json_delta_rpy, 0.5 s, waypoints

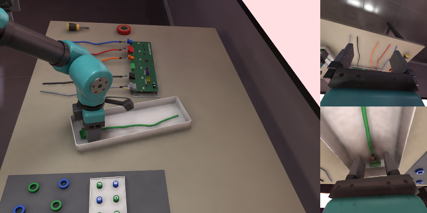R 695 -277 28, -6 0 -100, 2 -100 -1, 49. L 524 80 212, 0 0 -100, 16 99 0, 94. Camera 629 -838 663, 32 65 -69, 93 -34 11

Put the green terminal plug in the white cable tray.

{"right": {"position": {"x": 1.9, "y": 0.3, "z": 70.6}}, "left": {"position": {"x": -0.1, "y": 0.0, "z": 0.1}}}
